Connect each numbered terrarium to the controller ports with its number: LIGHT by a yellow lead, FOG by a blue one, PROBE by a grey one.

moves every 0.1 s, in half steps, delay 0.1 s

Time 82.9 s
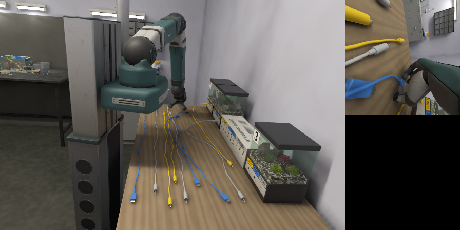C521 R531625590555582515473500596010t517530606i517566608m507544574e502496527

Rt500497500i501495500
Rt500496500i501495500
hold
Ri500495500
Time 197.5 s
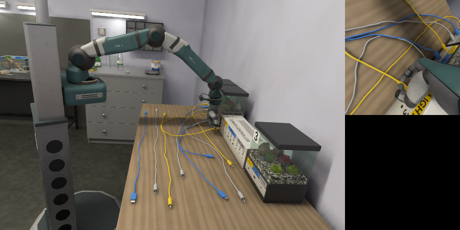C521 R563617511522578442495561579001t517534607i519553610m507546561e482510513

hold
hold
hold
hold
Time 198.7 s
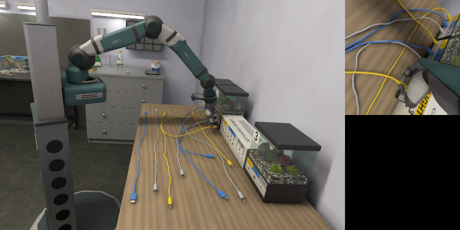C521 R559615513519579442524553581001t517534607i519553610m507546562e478501513

R495504511524548473500t503522485i505477480
R494508511526546473500t504524484i506476478
R494510511529546472500t504525483i506475477
R494512509531544472500
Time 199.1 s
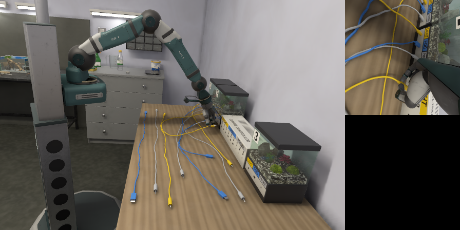C521 R558616515516585450561531573000t517534607i519553610m507546562e475496513

R496518507530536476500
R501524506525528481500
R505528505517518487500t504523484i506476478
R507526504510510494500t503519487i505479482m500500499
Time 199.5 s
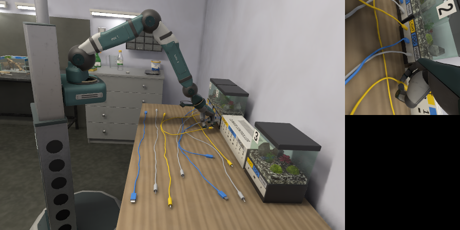C521 R557620517520591464582505557000t517534607i519553610m507546562e476496513

R508518502t502515491i504482486m500500498
R506512501t502511493i503485489m500500499
Rt502512493
Rm500500501
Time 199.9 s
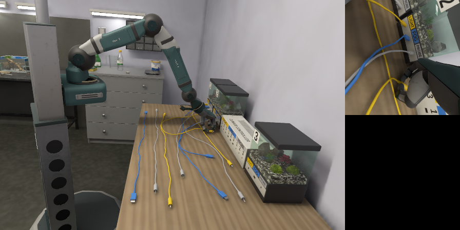C521 R559624518520592467585500553000t517534607i519553610m507546561e478500513

Rt502514492i503483487
Rt502513492i503484488
Rt503516491i504482486m500500501
Rt503518489i504480484
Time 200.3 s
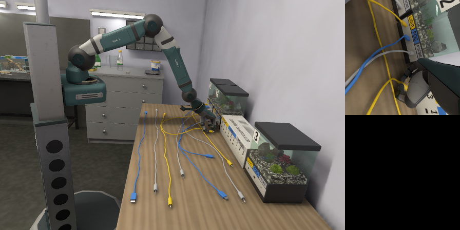C521 R559624518521592467585500553001t517534607i519553610m507546562e478500513

Rt503520487i505478482
Rt504523485i506476479
Rt504525483i506475477
hold
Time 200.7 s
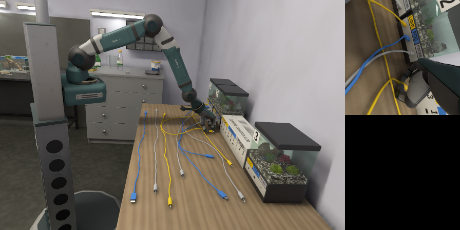C521 R559624518521592467585500553000t516534607i519553610m507546562e478500513

hold
Rt505524483
hold
hold
